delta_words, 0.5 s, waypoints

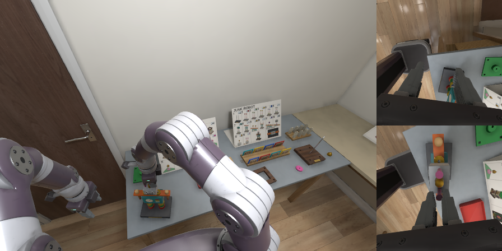R -153 666 342, 1 100 0, -14 0 99, 15. L -380 681 246, 1 100 0, 2 0 100, 55. Base. Head -17 43. Camera 1739, 0 68 73, 100 0 0

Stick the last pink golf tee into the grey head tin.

R right 4 up 22 open 19 L right 0 B500500500 E500500
